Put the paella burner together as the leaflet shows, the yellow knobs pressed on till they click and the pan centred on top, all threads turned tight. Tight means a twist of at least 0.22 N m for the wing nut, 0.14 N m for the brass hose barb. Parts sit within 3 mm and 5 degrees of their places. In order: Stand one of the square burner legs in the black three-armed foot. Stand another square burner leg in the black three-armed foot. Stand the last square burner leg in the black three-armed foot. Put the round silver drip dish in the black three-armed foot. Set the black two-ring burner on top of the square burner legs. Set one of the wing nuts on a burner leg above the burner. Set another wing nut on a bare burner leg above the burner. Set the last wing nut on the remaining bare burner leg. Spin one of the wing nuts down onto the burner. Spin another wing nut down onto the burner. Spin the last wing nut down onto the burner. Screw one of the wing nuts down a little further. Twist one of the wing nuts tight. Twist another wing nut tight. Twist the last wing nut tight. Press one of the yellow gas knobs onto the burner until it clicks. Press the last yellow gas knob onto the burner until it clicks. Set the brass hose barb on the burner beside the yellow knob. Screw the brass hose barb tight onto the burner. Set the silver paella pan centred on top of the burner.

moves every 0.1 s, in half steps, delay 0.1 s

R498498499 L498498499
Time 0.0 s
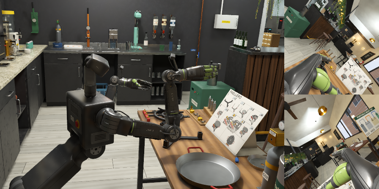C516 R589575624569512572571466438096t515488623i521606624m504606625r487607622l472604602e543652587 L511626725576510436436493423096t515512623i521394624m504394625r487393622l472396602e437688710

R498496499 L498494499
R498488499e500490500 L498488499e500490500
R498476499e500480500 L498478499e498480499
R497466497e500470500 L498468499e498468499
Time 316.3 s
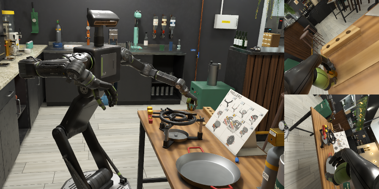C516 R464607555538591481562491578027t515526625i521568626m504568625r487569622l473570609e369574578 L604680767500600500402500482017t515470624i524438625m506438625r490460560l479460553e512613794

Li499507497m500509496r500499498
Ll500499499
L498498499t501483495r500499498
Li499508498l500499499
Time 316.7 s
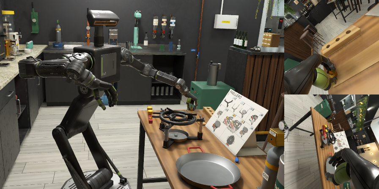C516 R465607555538591481562491578027t515526625i521568626m504568625r487569622l473570609e369574578 L604680767500600500402500482017t515470624i524438625m506438625r490459557l478459552e512613794

Lr499499499
Lr499498499
hold
L499488502
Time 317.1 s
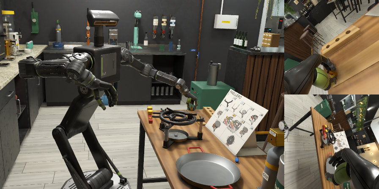C516 R464607555538591481562491578027t515526625i521568626m504568625r487569622l473570609e369574578 L604680767500600500402500482017t515470624i524438625m506438625r490457556l478458551e512613794

L499470502
L498446499
L495428493501502498500
L490418475501502493500e502454523
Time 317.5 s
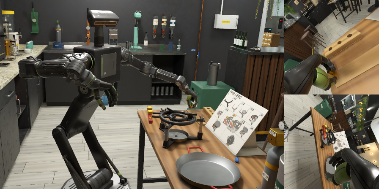C516 R465607555537591481562491578027t515526625i521568626m504568625r487569622l473570609e369574578 L604673767500600500402500482017t515470624i524438625m506438625r490457556l478458551e512610796

L482420447499504489500t501482494i498508497m500509496e496464520
L474424422499506483500t502480494i498509497m500510496e495482512
L469428407499508480500e497498503
L466428399498508477500e504508493
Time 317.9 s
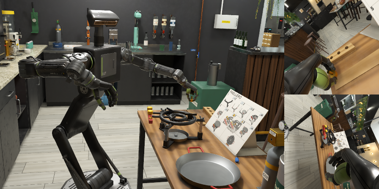C516 R464607555538591481562491578027t515526625i521568626m504568625r487569622l473570609e369573578 L600656754511599499402510486017t515470624i523438625m506438625r490457556l478458551e511603800

L465430396497508479500
L463434396496508480500
L460440397494508482500
L458446395495510485500
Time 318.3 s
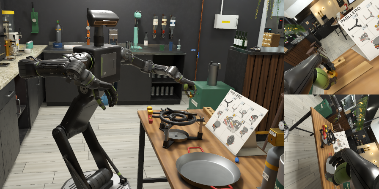C516 R464607555537591481562491578027t515526625i521568626m504568625r487569622l473570609e369573578 L593642731526597496404525491016t515470624i523438625m506438625r490457556l478458551e513607796

R499498502 L454450394493510486500
L450456393494510489500
L447462393491510492500e529540427
L445468395491510495500e530536420
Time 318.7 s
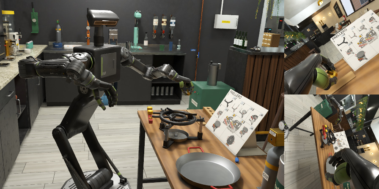C516 R464607555537591481562491578027t515526625i521568626m504568625r487569622l473570609e369573578 L582631705535593488406535497016t515470624i523438625m506438625r490457556l478458551e519619780

L441470394493510496500e529534411
L437472395494512500500
L436474397495512503500
L433476400496512507500
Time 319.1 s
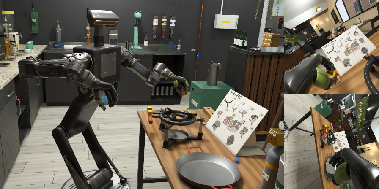C516 R464607555537591481562491578027t515526625i521568626m504568625r487569622l473570609e369573578 L569625682534592481406535503016t515470624i523438625m506438625r490457556l478458551e525626760

L430478400498512509500
L427482400501510511500e513500384
L426488402502510513500e506494383
L431492414504510514500e497492397
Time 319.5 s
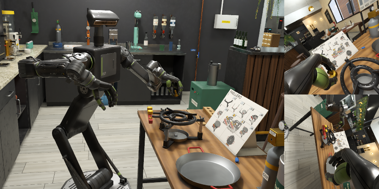C516 R464607555537591481562491578027t515526625i521568626m504568625r487569622l473570609e369573578 L553621660526594479405528510016t515470624i523438625m506438625r490457556l478458551e527627735

L443500435505508512500e494492421
L450502444505508510500e520456449
L452504448506506508500e544420464
L442510439511506512500e543402447
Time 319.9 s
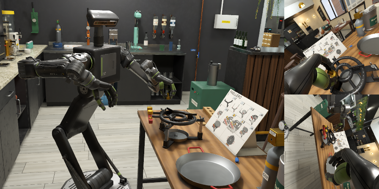C516 R464607555538591481562491578027t515526625i521568626m504568625r487569622l473570609e369573578 L543622647519597482404522516016t515470624i523438625m506438625r490457556l478458551e528623724

L426522423517508517500e518416421
L417528415518510518500e497428408
L419530419518510518500e485432410
L436536437514508515500e484444430
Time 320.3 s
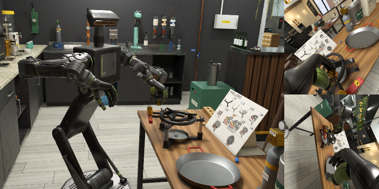C516 R464607554538591481562491578027t515526625i521568626m504568625r487569622l473570609e369573578 L525629629505600496403506524016t515470624i523438625m506438625r490457556l478458551e532601704

L456542459509506511500e485462453
L477544480505504507500e493478478
L490540494e496486489
L496524499e500494497
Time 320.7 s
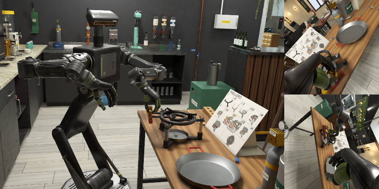C516 R464607555538591481562491578027t515526625i521568626m504568625r487569622l473570609e369573578 L518637623500600501404500527016t515470624i523438625m506438625r490457556l478458551e530596698

L499508502e498498496
hold
hold
hold
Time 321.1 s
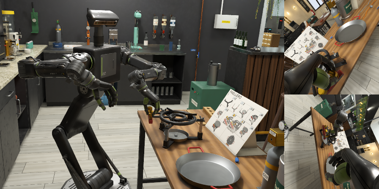C516 R464607555538591481562491578027t515526625i521568626m504568625r487569622l473570609e369573578 L518640623500600500404500527016t515470624i523438625m506438625r490457556l478458551e530595698

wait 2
L499496504
hold
L499498504
Lt501480493m499511495
hold
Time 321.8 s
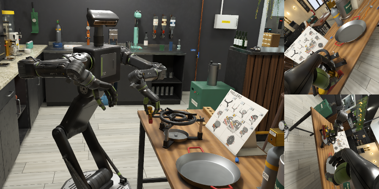C516 R464607555538591481562491578027t515526625i521568626m504568625r487569622l473570609e369573578 L518640623500600500404500527016t515470624i523438625m506438625r490457556l478458551e530595698

L502502507499500502500
L503506508496500505500
L503506508
L500504506
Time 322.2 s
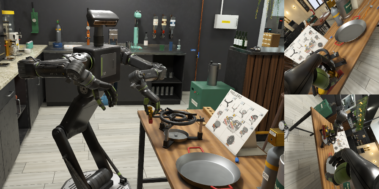C516 R464607555538591481562491578027t515526625i521568626m504568625r487569622l473570609e369573578 L519641624498600499404498527016t515470624i523438625m506439625r490457556l478458551e531597700

L500502503
L500502503
L499502504
L497502503
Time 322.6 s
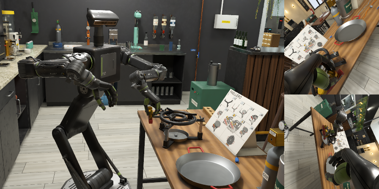C516 R464607555538591481562491578027t515526625i521568626m504568625r487569622l473570609e369573578 L519641624498600499404498527016t515470624i523438625m506439625r490457556l478458551e531597700

L496502502
hold
L497502500
L500504500
